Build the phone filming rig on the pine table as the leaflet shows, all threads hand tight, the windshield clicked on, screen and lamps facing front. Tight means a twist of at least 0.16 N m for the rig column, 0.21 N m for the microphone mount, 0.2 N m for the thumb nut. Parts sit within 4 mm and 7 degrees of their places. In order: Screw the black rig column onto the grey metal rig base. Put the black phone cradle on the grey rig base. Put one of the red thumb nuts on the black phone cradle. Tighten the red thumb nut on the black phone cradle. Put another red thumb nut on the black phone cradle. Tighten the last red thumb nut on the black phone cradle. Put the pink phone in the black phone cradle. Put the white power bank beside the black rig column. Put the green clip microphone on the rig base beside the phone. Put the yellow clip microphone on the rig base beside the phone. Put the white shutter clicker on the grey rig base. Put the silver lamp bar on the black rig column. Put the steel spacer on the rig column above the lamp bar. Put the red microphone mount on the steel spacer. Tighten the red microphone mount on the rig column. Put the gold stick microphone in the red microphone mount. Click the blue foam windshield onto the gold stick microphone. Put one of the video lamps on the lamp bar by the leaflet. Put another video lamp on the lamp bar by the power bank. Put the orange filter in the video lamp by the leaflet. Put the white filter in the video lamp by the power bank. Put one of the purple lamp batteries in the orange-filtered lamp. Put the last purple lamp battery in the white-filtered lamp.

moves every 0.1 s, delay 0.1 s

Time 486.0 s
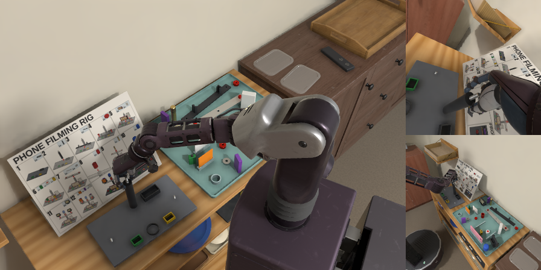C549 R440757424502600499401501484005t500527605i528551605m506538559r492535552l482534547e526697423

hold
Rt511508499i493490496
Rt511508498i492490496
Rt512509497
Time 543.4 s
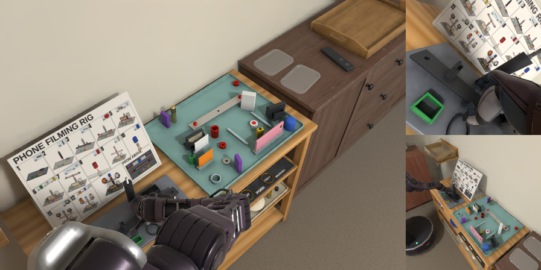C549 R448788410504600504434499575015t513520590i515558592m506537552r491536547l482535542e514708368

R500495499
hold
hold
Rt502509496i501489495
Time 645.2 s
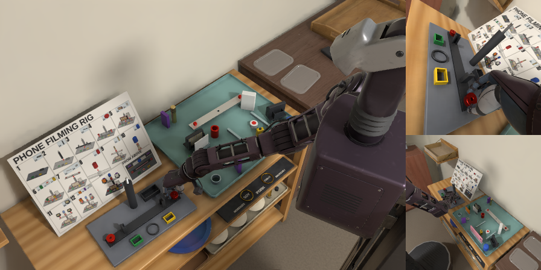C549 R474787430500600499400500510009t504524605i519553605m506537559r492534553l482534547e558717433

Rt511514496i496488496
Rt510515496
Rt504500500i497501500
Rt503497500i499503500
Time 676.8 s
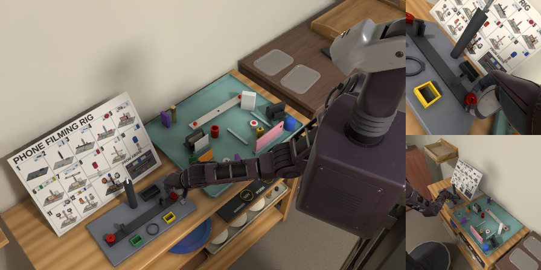C549 R473787430499600499419500559010t508523604i514555605m506538552r492536547l482535543e557722417

hold
R500499499500505500500t513535482
R500499499500509500500
R500500499500511500500
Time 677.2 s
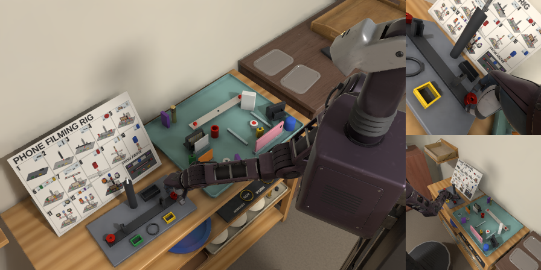C549 R473787430499600499421500561010t509523604i514555605m506538552r492536547l482535543e557722416

R500500499500511500500
R501499499500511499500t514535482i506467482
R501499499500510499500
R500500499500507500500
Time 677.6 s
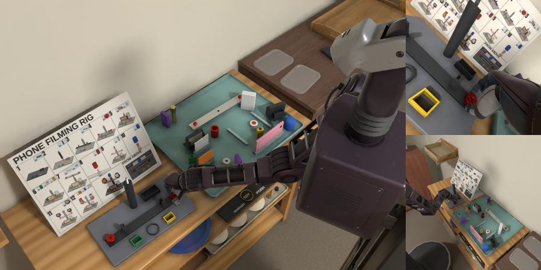C549 R473787431499600499431500572010t509523604i514555605m506538552r492536547l482535543e555722413

hold
hold
hold
R501500499500504499500t514536481e497499501
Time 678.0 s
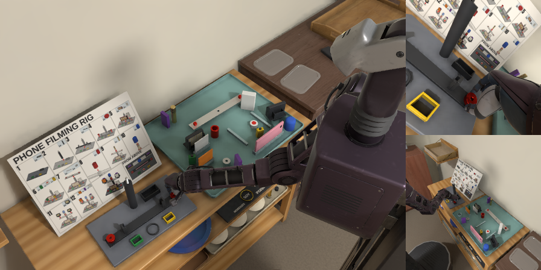C549 R473787431499600499435500576010t510523604i514555605m506538552r492536547l482535543e554722411

R501499499500507500500e496498501
R501499499501506500500
hold
hold
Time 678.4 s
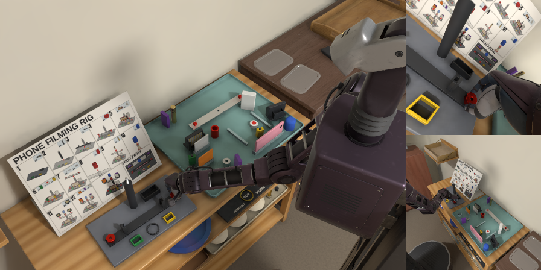C549 R474787431499600499439500579011t511523604i514555605m506538552r492536547l482535543e553721412

Rt512528489i504474489
Rt504510498i500490498
Rt500499500i500501500
Rt499497500i501503500
R500500499t500495500i501504500
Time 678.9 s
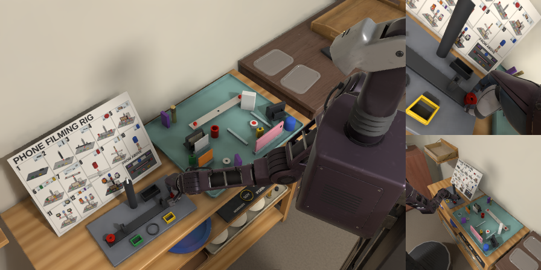C549 R474787430499600500439500579013t510522604i513557606m506538552r492536547l482535543e553721411

Rt501490500i500509500m500499504r500500501l500500502
Rt502493500i500509499m500498506r500498505l500499503
Rt502496500i499504499m500499507r500499504l501498505
Rt501500500i499500500m499500505l500499503
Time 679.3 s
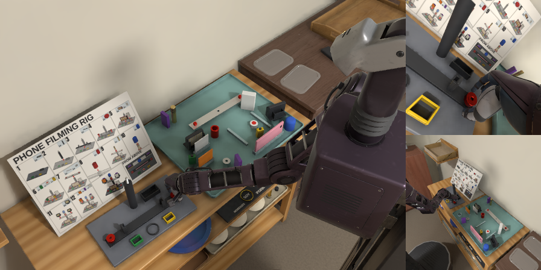C549 R474787430499600500440500580025t512514604i513566605m506536557r492534550l482534545e553721411

Rm499500504r500500502l500500503
R500498499i500499500l500500501
R500487499i500499500r500500502l500500501
R504477502499500499500l500500501
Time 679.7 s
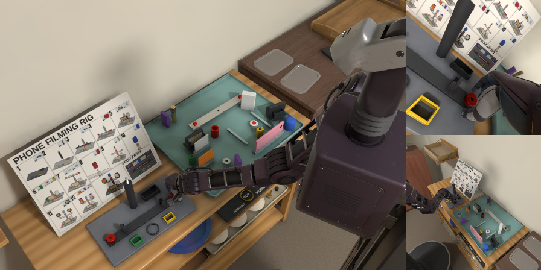C549 R474786430499600500440500580024t512514604i513565605m505536562r492534553l482533548e553721411

R518478512499500498500r500500502
R534488523499499496500
R543497531500499495500l501499501
R545501532500499495500e538504524
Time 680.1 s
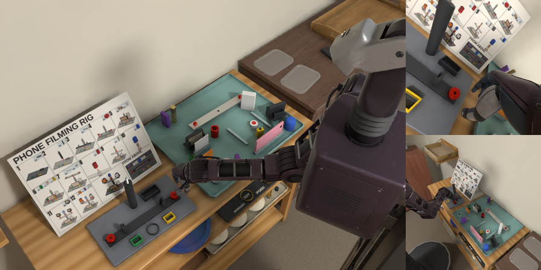C549 R482779436503600498439503579024t512514604i513565605m505536562r492534555l482533549e561723415

R543503531500499495500
R539503528499499495500
R532503522
R523502515500500497500
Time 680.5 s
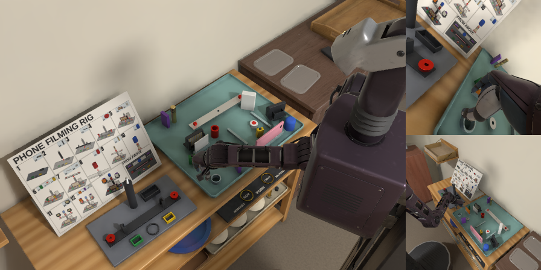C549 R499780449509600498438507578024t512514604i513565605m505536562r492534555l482532550e575724423

R512501508
R504500503500500499500
hold
hold
